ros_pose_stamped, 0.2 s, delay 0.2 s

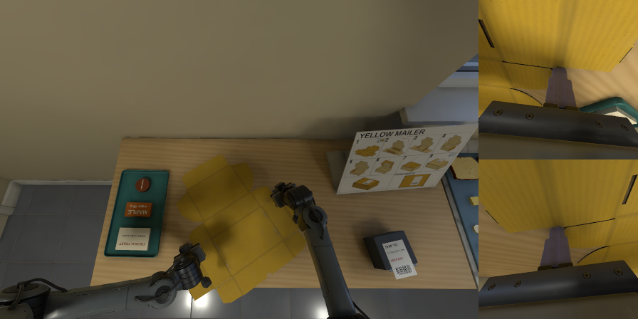R 422 -151 857, 29 18 -94, -54 84 0, 0. L 209 182 856, 30 17 -94, -50 87 0, 0. Base. Head 0 69. Camera 216 0 1763, 36 0 -93, 0 -100 0
right_pose: {position: {x: 0.4220, y: -0.1509, z: 0.8572}, orientation: {x: -0.276, y: 0.945, z: 0.047, w: 0.169}}
right_gripper: {position: 0.0000}
left_pose: {position: {x: 0.2095, y: 0.1818, z: 0.8561}, orientation: {x: -0.255, y: 0.951, z: 0.046, w: 0.169}}
left_gripper: {position: 0.0000}
base: {forward: 0.0000, left: 0.0000, turn_left: 0.000}
head: {pan: 0.002, tilt: 1.200}

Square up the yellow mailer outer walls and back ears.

right_pose: {position: {x: 0.3833, y: -0.1726, z: 0.8556}, orientation: {x: -0.221, y: 0.959, z: 0.038, w: 0.172}}
left_pose: {position: {x: 0.2102, y: 0.1811, z: 0.8561}, orientation: {x: -0.188, y: 0.966, z: 0.034, w: 0.172}}
left_gripper: {position: 0.0008}
base: {forward: 0.0000, left: 0.0001, turn_left: 0.000}
head: {pan: 0.004, tilt: 1.200}
